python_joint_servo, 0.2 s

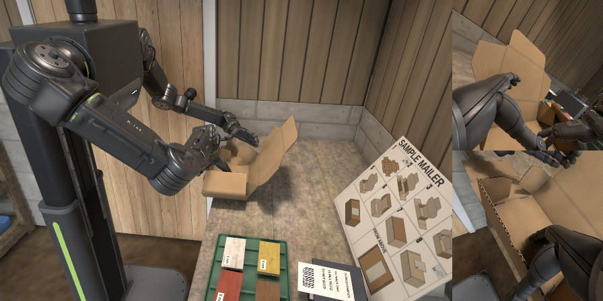R joints 47 -2 -95 84 33 -69 72, 326 172 851, -35 1 -94, 85 42 -32, 81, tips 12 -16 100, 17 92 103, 3 94 102, -10 96 99, -24 93 82. L joints -3 41 -5 70 136 -73 -32, 408 285 943, -17 -97 -18, -97 20 -12, 81, tips 13 31 89, 18 -110 90, 4 -111 91, -10 -111 88, -26 -104 71. Torso joints 845. Base. Camera 465 -686 1440, -9 87 -48, 99 11 2
right.servo_j([0.827, -0.035, -1.660, 1.468, 0.582, -1.200, 1.261])
right.gripper.move(0.081)
right.move_thumb(0.012, -0.016, 0.100)
right.move_index(0.017, 0.092, 0.103)
right.move_middle(0.003, 0.094, 0.102)
right.move_ring(-0.010, 0.096, 0.099)
right.move_little(-0.024, 0.093, 0.082)
left.servo_j([-0.044, 0.713, -0.081, 1.226, 2.371, -1.277, -0.557])
left.gripper.move(0.081)
left.move_thumb(0.013, 0.031, 0.089)
left.move_index(0.018, -0.110, 0.090)
left.move_middle(0.004, -0.111, 0.091)
left.move_ring(-0.010, -0.111, 0.088)
left.move_little(-0.026, -0.104, 0.071)
torso.move(0.845)
base.move(0.000, 0.000, 0.000)

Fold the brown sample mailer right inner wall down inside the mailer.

right.servo_j([0.824, -0.039, -1.658, 1.442, 0.603, -1.188, 1.242])
right.move_index(0.018, 0.095, 0.101)
right.move_middle(0.001, 0.110, 0.097)
left.servo_j([-0.027, 0.706, -0.089, 1.195, 2.364, -1.289, -0.567])
left.move_thumb(0.012, 0.031, 0.089)
left.move_middle(0.004, -0.111, 0.090)
left.move_little(-0.026, -0.106, 0.069)
